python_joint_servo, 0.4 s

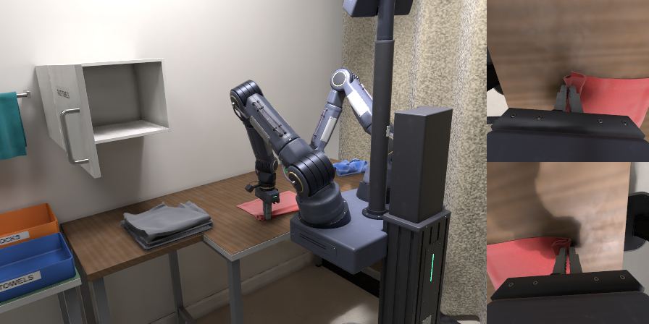R joints -9 49 1 120 -64 24 -14, 382 -125 20, 5 -1 -100, -99 9 -5, 6. L joints -8 51 3 115 -60 26 -28, 404 111 20, 6 0 -100, 99 -9 6, 5. Torso joints 537. Base. Camera -707 957 665, 80 -53 -28, -57 -82 -6
right.servo_j([-0.156, 0.863, 0.012, 2.095, -1.125, 0.419, -0.236])
right.gripper.move(0.006)
left.servo_j([-0.143, 0.891, 0.051, 2.014, -1.048, 0.455, -0.492])
left.gripper.move(0.005)
torso.move(0.537)
base.move(0.000, 0.000, 0.000)

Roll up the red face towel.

right.servo_j([0.073, 0.903, 0.250, 1.910, -0.807, 0.737, -0.629])
left.servo_j([0.016, 0.950, 0.248, 1.810, -0.780, 0.806, -0.816])
left.gripper.move(0.006)
